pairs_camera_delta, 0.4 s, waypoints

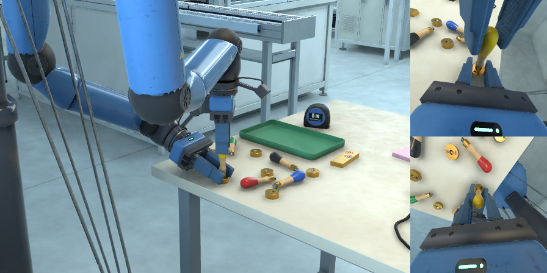R 39 20 1307, 1 94 34, -11 34 -93, 32. L 40 85 1330, 75 55 -35, -57 28 -77, 29. Camera 1352, -1 -94 -34

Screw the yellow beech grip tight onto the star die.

R: position x=+0 y=-1 z=+0 rotation rx=-0.4 ry=-50.9 rz=-18.4 | L: position x=-1 y=-1 z=+0 rotation rx=+0.4 ry=+0.1 rz=-0.3 grip=-28
